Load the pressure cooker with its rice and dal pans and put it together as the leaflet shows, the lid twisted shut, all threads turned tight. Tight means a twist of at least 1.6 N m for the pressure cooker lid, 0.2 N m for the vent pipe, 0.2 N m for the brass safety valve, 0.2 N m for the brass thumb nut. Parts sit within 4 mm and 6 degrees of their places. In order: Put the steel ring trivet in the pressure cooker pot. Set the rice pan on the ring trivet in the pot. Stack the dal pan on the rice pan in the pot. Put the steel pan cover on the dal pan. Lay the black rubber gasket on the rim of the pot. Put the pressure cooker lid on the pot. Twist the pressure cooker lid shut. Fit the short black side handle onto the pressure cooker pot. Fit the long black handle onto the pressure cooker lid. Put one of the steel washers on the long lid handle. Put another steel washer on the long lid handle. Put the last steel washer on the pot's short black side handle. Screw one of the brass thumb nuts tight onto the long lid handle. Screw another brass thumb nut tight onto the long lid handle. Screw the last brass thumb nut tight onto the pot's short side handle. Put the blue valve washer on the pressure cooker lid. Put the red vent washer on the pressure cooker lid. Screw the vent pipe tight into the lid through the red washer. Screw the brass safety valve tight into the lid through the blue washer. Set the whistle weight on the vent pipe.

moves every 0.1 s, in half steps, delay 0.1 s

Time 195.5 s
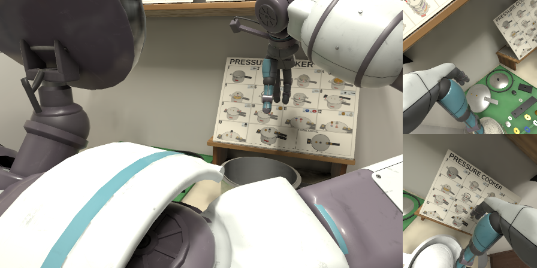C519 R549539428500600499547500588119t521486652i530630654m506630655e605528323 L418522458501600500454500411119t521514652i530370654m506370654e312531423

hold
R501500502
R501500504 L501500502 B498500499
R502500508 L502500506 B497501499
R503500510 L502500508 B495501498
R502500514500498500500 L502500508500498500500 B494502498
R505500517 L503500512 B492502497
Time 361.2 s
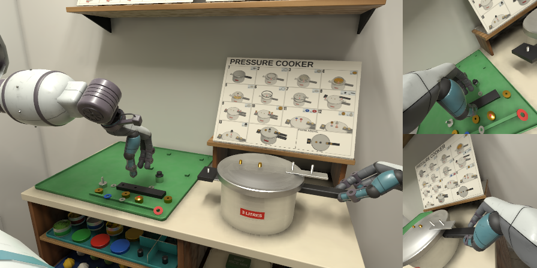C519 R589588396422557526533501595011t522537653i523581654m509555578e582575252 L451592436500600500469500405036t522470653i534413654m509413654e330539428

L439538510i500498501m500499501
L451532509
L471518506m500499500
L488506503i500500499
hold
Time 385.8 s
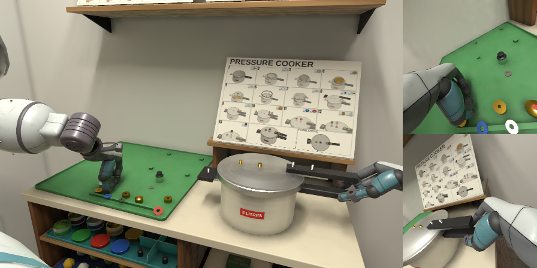C519 R589588396422557526533501595010t522537653i523581654m509555578e582575252 L428613446500600500494500400002t524459634i527428635m508446582e311550419

hold
L500486500
L502468499500502500500
L510442497500504500500
L521428494500506500500
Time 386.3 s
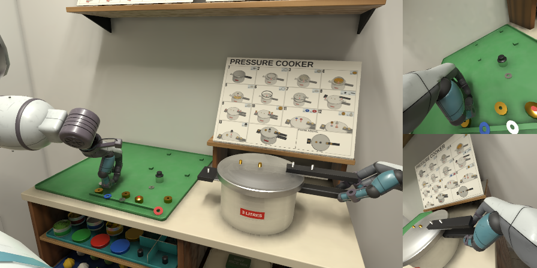C519 R589588396422557526533501595010t522537653i523581654m509555578e582575252 L429607446500600500493500400003t524460634i527428635m508445581e311549419

L551430488500506500500e545474527
L578438481500508500500e571470541
L595448475501510502500e592472548
L600452473501510502500e599470546
L602458473500510500500e608476541
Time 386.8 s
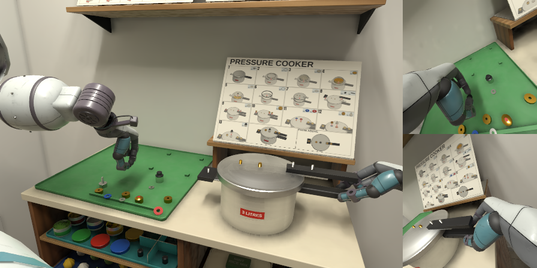C519 R589588396422557526533501595010t522537653i523581654m509555578e582575252 L445592442500600500486500401003t524460634i527428635m508445581e324543426

L602456473500510500500e607474536
L600458473500510500500e605474528
Re500494500 L602452473500510500500e604468524
L602456473500510500500e602468518
L600462471500510500500e605478513
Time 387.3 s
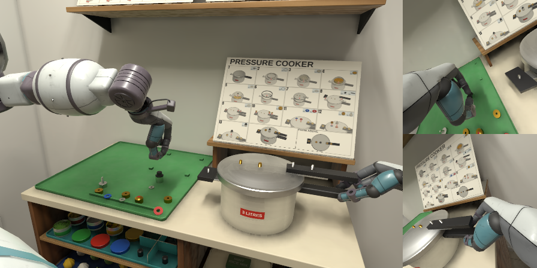C519 R589588396422557526533501595010t522537653i523581654m509555578e582574252 L472581435500600500478500403003t524460634i527428635m508445581e351536435

L603452475501510498500e601470506
L602458473499510498500e602474502
L599462474501508498500e598472496
L594474473502508499500e592478494
L591480476
